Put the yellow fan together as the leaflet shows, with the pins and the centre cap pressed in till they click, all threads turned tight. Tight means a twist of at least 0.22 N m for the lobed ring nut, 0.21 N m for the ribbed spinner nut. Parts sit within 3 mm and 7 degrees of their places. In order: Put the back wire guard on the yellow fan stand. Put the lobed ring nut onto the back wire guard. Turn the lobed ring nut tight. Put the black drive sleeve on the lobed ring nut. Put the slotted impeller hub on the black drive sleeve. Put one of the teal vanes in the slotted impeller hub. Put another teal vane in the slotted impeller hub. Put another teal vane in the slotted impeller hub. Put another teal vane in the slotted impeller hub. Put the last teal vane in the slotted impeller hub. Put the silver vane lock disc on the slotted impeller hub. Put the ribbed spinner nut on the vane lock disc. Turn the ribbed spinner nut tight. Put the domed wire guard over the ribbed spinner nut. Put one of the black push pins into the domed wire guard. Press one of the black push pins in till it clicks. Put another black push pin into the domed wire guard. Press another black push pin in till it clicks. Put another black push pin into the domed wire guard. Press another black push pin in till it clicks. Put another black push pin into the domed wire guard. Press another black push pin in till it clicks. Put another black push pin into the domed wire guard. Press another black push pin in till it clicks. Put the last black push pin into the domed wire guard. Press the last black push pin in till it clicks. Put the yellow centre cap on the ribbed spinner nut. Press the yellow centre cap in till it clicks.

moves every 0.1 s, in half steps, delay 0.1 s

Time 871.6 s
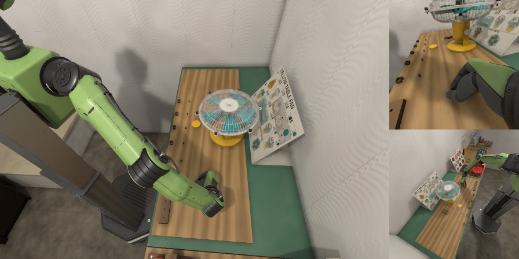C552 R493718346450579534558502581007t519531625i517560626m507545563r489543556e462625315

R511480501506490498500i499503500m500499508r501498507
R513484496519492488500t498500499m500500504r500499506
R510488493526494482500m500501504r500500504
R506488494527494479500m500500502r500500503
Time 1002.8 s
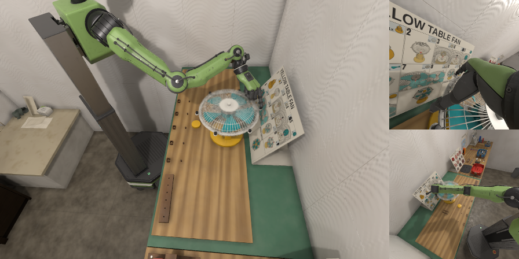C552 R556674426502599484560486421073t541492622i514615619m506544574r490540566e472642424

R506520508
R506520510
R506522510
R507522512
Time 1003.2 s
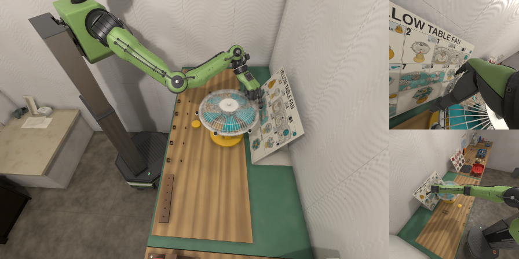C552 R555674427502599484560486421073t541492622i514615619m506544574r490540566e472642424

R504522510504500506500
hold
hold
R508520508
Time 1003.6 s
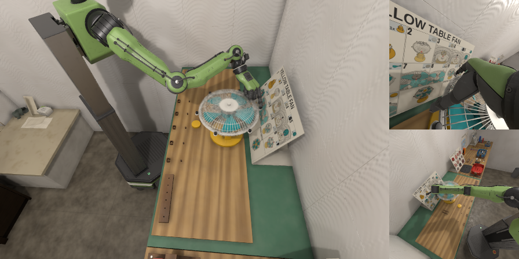C552 R555674427503599484560486422073t541492622i514616619m506544574r490540566e472642424

hold
R510520509506502510500
R510518509509504512500
R511518511509504514500
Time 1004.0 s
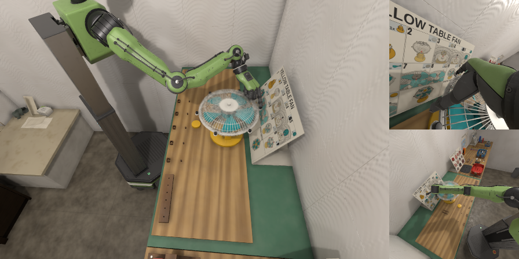C552 R555674427502599484560486421073t541492622i514616619m506544574r490540566e472642425

R511520511509504514500
R510520509509504516500
R510520507509504516500
R510520508509504514500
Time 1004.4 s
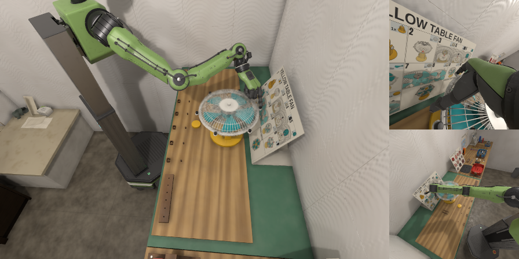C552 R555673428497599486559491420073t541492622i514616619m506544574r490540566e474641428

hold
hold
hold
hold
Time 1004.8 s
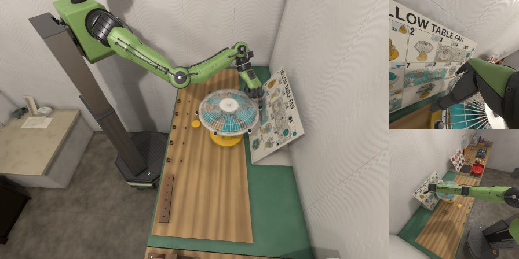C552 R556673429494599488559494419073t541492622i514615619m506544574r490540566e475640429

R508526502
R508528502506504508500
R508530500
R508532500506504508500
hold
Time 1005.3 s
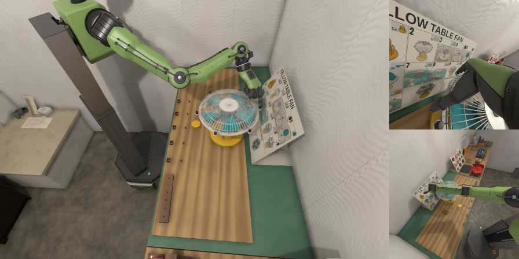C552 R555673429494599488558494419073t541492622i515615619m506544574r490540566e475640429

hold
hold
R510534500
R512536499
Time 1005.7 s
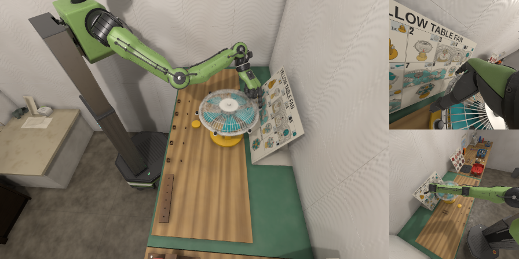C552 R555673429495599487559493419073t541492622i515615619m506544574r490540566e475641429

R512536497
R512536495
R512536495509506512500
hold
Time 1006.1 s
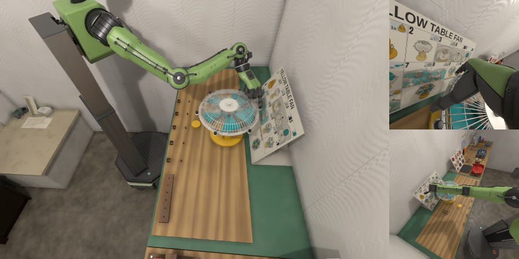C552 R555673428496599487559492419073t541492622i516615619m506544574r490540566e474641428

R514538497
R514538497
hold
hold
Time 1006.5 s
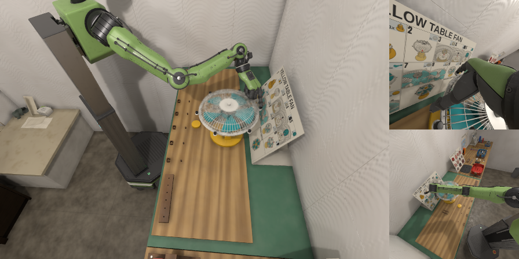C552 R555674428495599487558492419074t541492622i516617618m506544574r490540566e474641428

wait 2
R510534503
hold
R508536504509506512500
hold
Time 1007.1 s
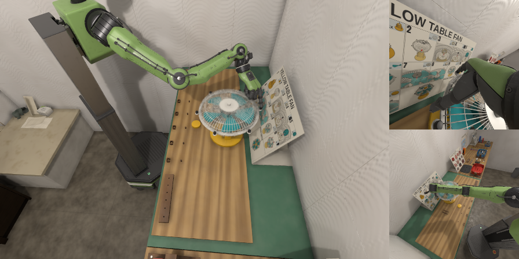C552 R555674427495599487558492419075t541492622i516618618m506544574r490540566e474641428

hold
R512534505
hold
hold
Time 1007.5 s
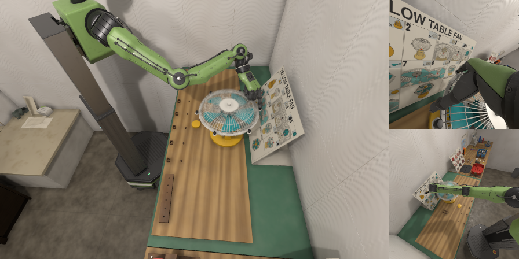C552 R555674428494599487557493418074t541492622i514617618m506544574r490540566e474641428

hold
R512534505
R512536505
R510538505
R510540507
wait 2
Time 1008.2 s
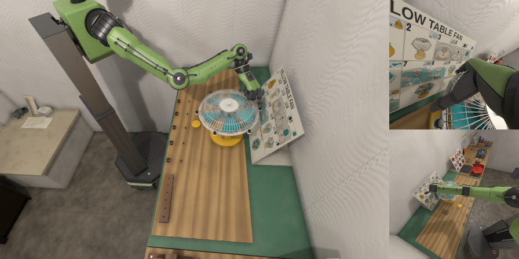C552 R555675428495599487557493418074t541492622i514618618m506544573r490540566e474641428

R512528503
R514518499508506510500
R514510495508508508500
R514502495508508508500
R512496495506506508500
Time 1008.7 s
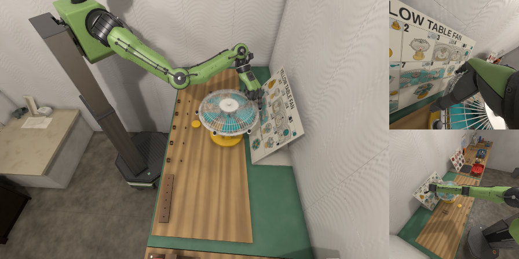C552 R555674427494599488556493417072t541492622i515614620m506544574r490540566e475640428

R508492496506506506500
R506486500506506504500
R506480502506506502500
R506474504506506502500
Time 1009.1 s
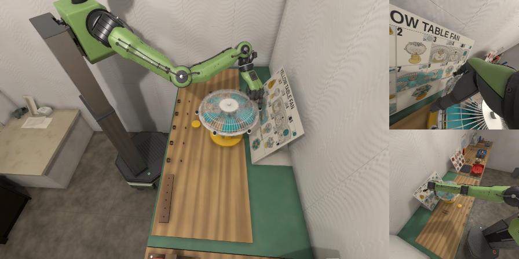C552 R556671426491599490553497415068t541492622i516606624m506544574r490540566e477638430

R504474504506506502500
R504484504
hold
hold
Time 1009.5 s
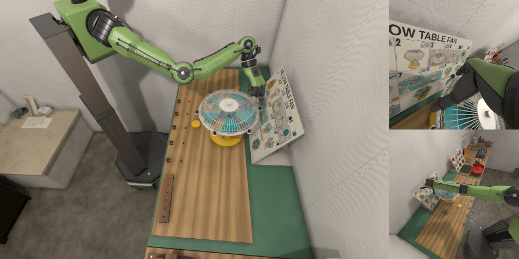C552 R557667427490599495550500413067t541492622i515604624m506544574r490540566e479635432

hold
R498488498
R498476498500500498500
R500460498500502496500
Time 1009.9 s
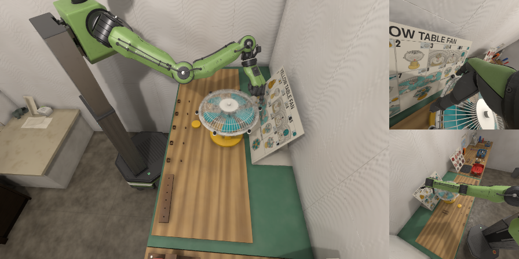C552 R557665426490599494550500413067t541492622i515604624m506544574r490540566e479634432

R500454500502502496500
R498460500502502498500
R498472502502502498500
hold
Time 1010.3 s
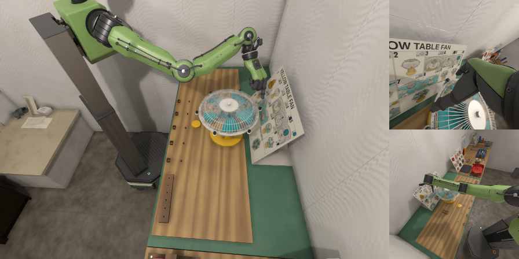C552 R557657426492600495549500413067t541492622i515604624m506544574r490540566e481632431

R500496500
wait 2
Rm500500501
Rt495499501i503502500m500501512
Rt486497501i506502500m499513534
